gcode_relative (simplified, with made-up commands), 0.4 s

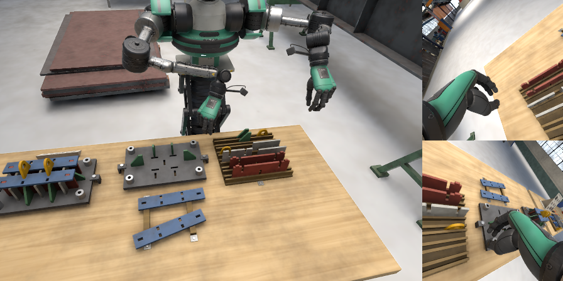R 418 -50 116, -3 -4 -100, 80 -60 0, 13, tips 15 33 125, 24 61 126, 6 61 126, -10 41 66, -21 39 59. L 531 290 286, 0 1 -100, -100 -1 0, 15, tips 15 -32 124, 23 -62 125, 6 -62 125, -10 -40 66, -22 -39 60. Base. Camera 1193 -227 794, -71 17 -68, 19 98 4

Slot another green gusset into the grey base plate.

T1 G91 G1 X-4.5 Y70.8 Z1.3 A1.0 B0.1 C16.1 S13.8
T2 G91 G1 X0.0 Y0.0 Z0.0 A0.0 B0.0 C0.0 S15.7
